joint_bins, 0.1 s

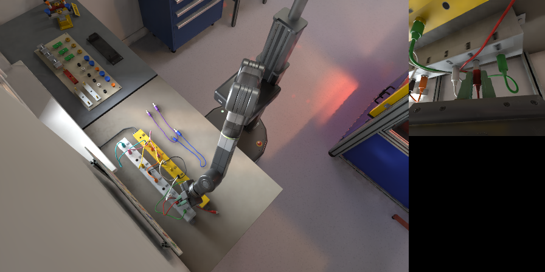R joints -26 58 83 -73 29 110, 720 184 112, 60 -22 -77, 35 94 0, 14. Torso joints 507. Base. Camera 808 355 1302, -31 -25 -92, -71 71 5

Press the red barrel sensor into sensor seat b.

128 129 128 126 127 130 1 128 128 128 128
